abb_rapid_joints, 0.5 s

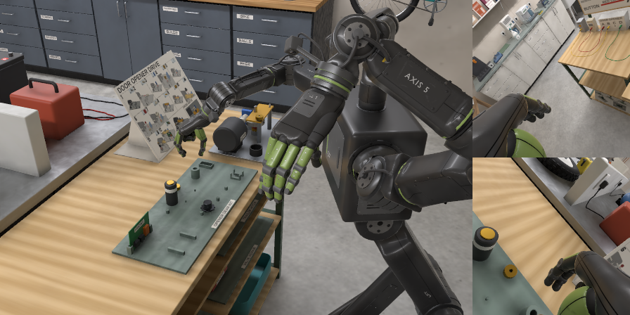R joints 68 76 -72 117 55 -65 53, 472 -347 114, -1 0 -100, 99 -11 -1, 39, tips 15 20 124, 23 74 125, 7 74 125, -10 40 66, -21 39 59. L joints 28 130 19 104 111 -102 54, 271 415 508, 0 1 -100, -77 -64 -1, 96, tips 15 12 123, 21 -106 124, 4 -106 125, -13 -107 122, -28 -104 102. Torso joints 449. Base. Camera 385 1085 939, -3 -86 -51, -100 5 -1
T_ROB_R: MoveAbsJ [68.1,76.3,-72.4,116.8,55.3,-64.6,53.0], vmax, fine, tool0;
T_ROB_R: g_MoveTo 39.1;
T_ROB_R: Set_thumb [14.9,19.8,124.4];
T_ROB_R: Set_index [23.3,73.6,125.1];
T_ROB_R: Set_middle [6.7,74.3,125.1];
T_ROB_R: Set_ring [-10.1,39.9,66.1];
T_ROB_R: Set_little [-21.1,38.9,59.3];
T_ROB_L: MoveAbsJ [28.3,129.5,19.1,104.2,110.6,-101.8,53.6], vmax, fine, tool0;
T_ROB_L: g_MoveTo 96.0;
T_ROB_L: Set_thumb [15.0,12.0,123.1];
T_ROB_L: Set_index [21.1,-105.6,124.2];
T_ROB_L: Set_middle [4.0,-106.2,125.3];
T_ROB_L: Set_ring [-12.5,-106.9,121.5];
T_ROB_L: Set_little [-28.1,-104.4,102.2];
Set_torso [449.1];
Set_base [0.0,0.0,0.0];

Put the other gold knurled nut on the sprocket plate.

T_ROB_R: MoveAbsJ [66.5,62.2,-76.1,105.5,50.0,-60.1,51.1], vmax, fine, tool0;
T_ROB_R: Set_thumb [15.0,19.7,124.4];
T_ROB_R: Set_middle [6.6,74.3,125.0];
T_ROB_R: Set_ring [-10.1,39.9,65.4];
T_ROB_R: Set_little [-20.8,38.9,59.3];
T_ROB_L: MoveAbsJ [28.4,129.5,19.0,104.3,110.6,-101.9,53.7], vmax, fine, tool0;
Set_base [-0.1,0.0,0.0];
